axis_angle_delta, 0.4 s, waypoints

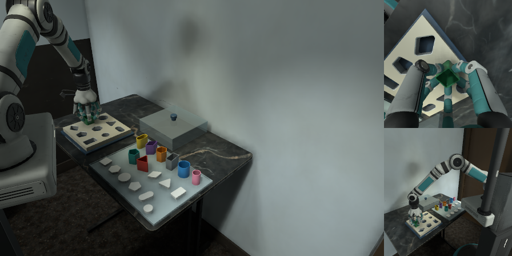R 283 575 812, -1 0 -100, 95 31 -1, 37, tips 0 -27 147, 25 -8 147, 15 21 146, -16 22 147, -24 -8 146. Base. Camera 255 -662 1455, 37 77 -51, 91 -41 4

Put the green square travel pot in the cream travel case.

position: 0.0 0.0 -0.3; gripper: 2.3; thumb: 0.0 0.1 -0.1; index: -0.1 0.0 0.0; middle: 0.0 -0.1 -0.1; ring: 0.1 -0.1 -0.1; little: 0.2 0.1 -0.1
base: 0.0 0.0 0.0
